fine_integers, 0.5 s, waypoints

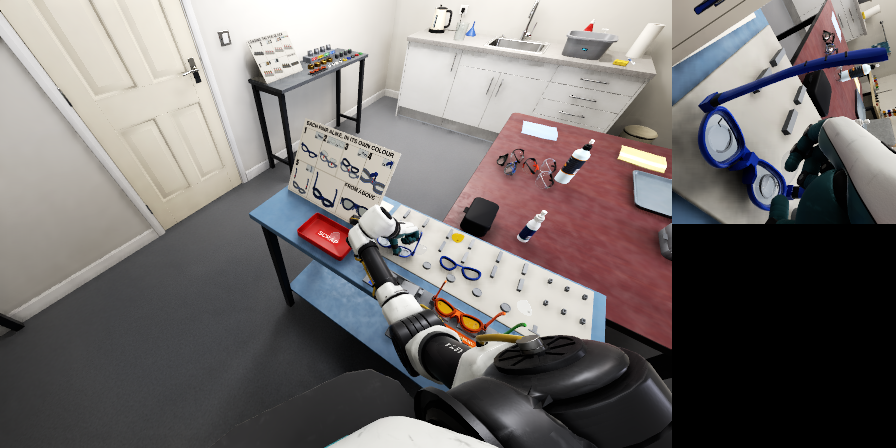R 452 -442 38, -33 -21 -92, 50 -87 2, 14, tips 17 27 106, 17 67 108, 6 44 75, -10 40 66, -21 40 59. Base. Head -23 47. Camera 65 -35 714, 63 -26 -73, -39 -92 0
45171,-44155,3775,28632,7562,-5797,1372,1694,2653,10624,1721,6699,10776,611,4350,7453,-978,4026,6622,-2093,3952,5912,0,0,0,-4000,8218

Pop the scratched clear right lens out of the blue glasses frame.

44942,-44381,3151,28531,7575,-6009,1390,1698,2616,10604,1665,6712,10785,592,4322,7403,-988,3964,6626,-2151,3951,5918,-6,-8,-2,-3998,8218
